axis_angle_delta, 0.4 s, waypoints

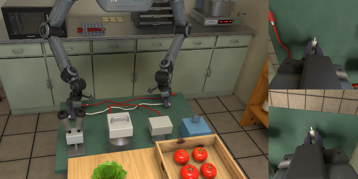R 259 -343 38, 7 -25 -97, -96 -28 0, 16. L 233 251 38, 6 25 -97, 98 -22 0, 16. Base. Camera 1336 -236 966, -80 19 -57, 20 98 5

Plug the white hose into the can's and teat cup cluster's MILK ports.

right position: 0.3 2.3 9.3; rotation: 0.10 -0.08 0.99 17.4; gripper: 0.0
left position: 0.6 -7.2 10.6; rotation: -0.09 -0.07 -0.99 18.2; gripper: 0.0
base: 0.0 0.0 0.0
